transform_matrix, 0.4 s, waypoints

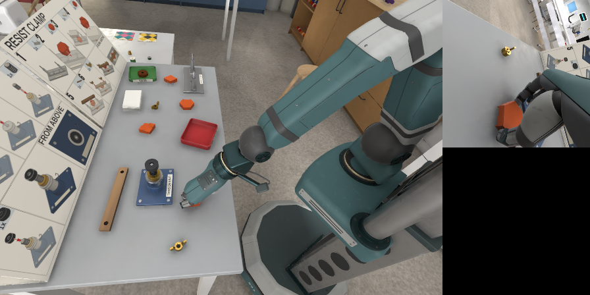R 255 470 16, 34 1 -94, -4 100 0, 29, tips 15 15 124, 15 73 125, 6 45 64. Base. Camera 26 618 539, 48 -45 -75, -58 -81 11
matrix: -0.940 -0.036 0.338 0.255 -0.034 0.999 0.013 0.470 -0.338 0.000 -0.941 0.016; gripper: 0.029; thumb: 0.015 0.015 0.124; index: 0.015 0.073 0.125; middle: 0.006 0.045 0.064
base: 0.000 0.000 0.000

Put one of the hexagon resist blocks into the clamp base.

matrix: -0.918 -0.055 0.393 0.264 -0.032 0.997 0.064 0.453 -0.396 0.046 -0.917 0.046; gripper: 0.014; thumb: 0.016 0.026 0.123; index: 0.016 0.062 0.123; middle: 0.006 0.045 0.063
base: 0.000 0.000 0.001
